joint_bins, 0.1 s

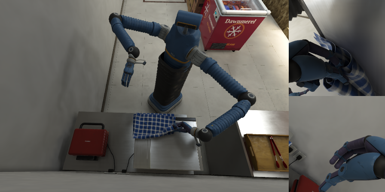R joints 116 29 -93 106 -128 47 -119, 742 120 1412, 51 25 -82, 62 55 56, 45, tips 15 12 144, 23 71 142, 6 71 142, -11 73 137. L joints 124 84 -119 93 -33 70 9, 685 568 1242, 79 -51 -34, 61 67 42, 0, tips 15 -38 144, 23 -51 142, 1 -43 141, -10 -35 58. Torso joints 461. Camera 1007 640 2267, -30 -37 -88, -77 64 0

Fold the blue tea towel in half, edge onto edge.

128 128 128 128 128 128 128 98 128 128 128 128 128 128 128 128 128 128 128 128 128 128 128 128 128 128 128 0 128 128 128 128 128 128 128 128 128 128 128 128 128
